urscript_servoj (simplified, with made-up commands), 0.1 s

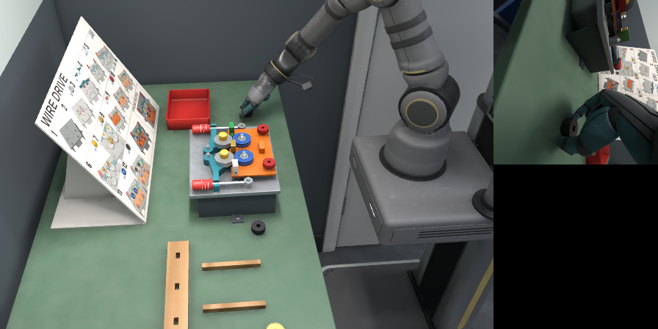R joints 36 23 -14 121 82 44 -170, 417 -240 833, 35 -34 -87, 71 71 0, 19, tips 12 17 104, 13 60 106, 5 37 54. Torso joints 484. Base. Camera 507 832 1583, -6 -75 -66, -100 8 0
servoj([0.6232, 0.4067, -0.2485, 2.1141, 1.4382, 0.7725, -2.9716])
rq_move(194)
set_thumb([0.012, 0.017, 0.104])
set_index([0.013, 0.060, 0.106])
set_middle([0.005, 0.037, 0.054])
set_torso([0.484])
set_base([0.000, 0.000, 0.0000])

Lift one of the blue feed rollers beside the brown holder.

servoj([0.6175, 0.3804, -0.2555, 2.1153, 1.4088, 0.7754, -2.9368])
rq_move(163)
set_thumb([0.012, 0.010, 0.104])
set_index([0.013, 0.068, 0.106])
set_middle([0.005, 0.036, 0.060])
set_base([0.000, 0.000, 0.0002])
